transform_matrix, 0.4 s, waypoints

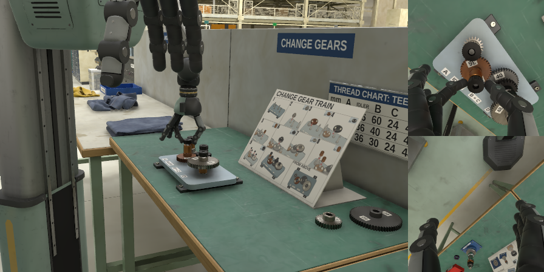R 376 -396 423, 0 0 -100, 0 100 0, 126, tips 0 -75 145, 23 74 147, 0 74 147, -23 74 147. L 107 454 107, 0 0 -100, 100 -6 0, 28, tips 0 24 145, 23 -81 143, 0 -22 147, -23 -86 142. Base. Camera 550 -764 450, -29 92 -25, 95 31 2
right matrix: -1.000 -0.001 -0.003 0.376 -0.001 1.000 0.001 -0.396 0.003 0.001 -1.000 0.423; gripper: 0.126; thumb: 0.000 -0.075 0.145; index: 0.023 0.074 0.147; middle: 0.000 0.074 0.147; ring: -0.023 0.074 0.147
left matrix: 0.064 0.998 -0.002 0.107 0.998 -0.064 -0.004 0.454 -0.004 -0.002 -1.000 0.107; gripper: 0.028; thumb: 0.000 0.024 0.145; index: 0.023 -0.081 0.143; middle: 0.000 -0.022 0.147; ring: -0.023 -0.086 0.142
base: 0.000 0.000 0.000

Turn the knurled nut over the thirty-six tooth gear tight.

right matrix: -1.000 -0.001 -0.003 0.375 -0.001 1.000 0.002 -0.396 0.003 0.002 -1.000 0.423
left matrix: -0.776 0.631 -0.004 0.107 0.631 0.776 -0.004 0.453 0.000 -0.006 -1.000 0.107; gripper: 0.035; thumb: 0.000 0.027 0.145; index: 0.023 -0.100 0.132; middle: 0.000 -0.026 0.147; ring: -0.023 -0.097 0.134
